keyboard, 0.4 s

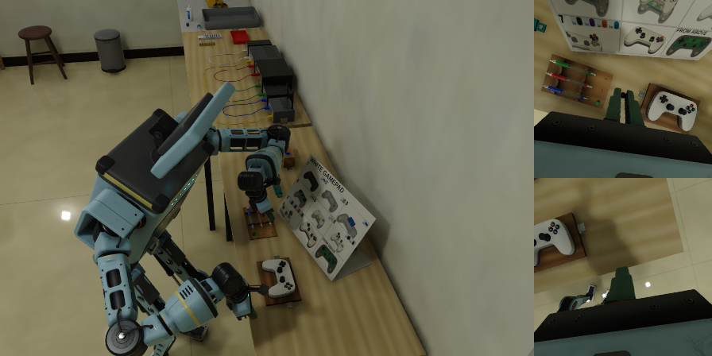R -18 1241 809, 35 93 4, 12 0 -99, 0. L 40 1210 1221, 37 92 11, 31 -1 -95, 9. Base. Camera 1364, 1 64 77, 100 -2 0

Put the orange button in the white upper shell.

L> d28 f8 s90 e9 x3
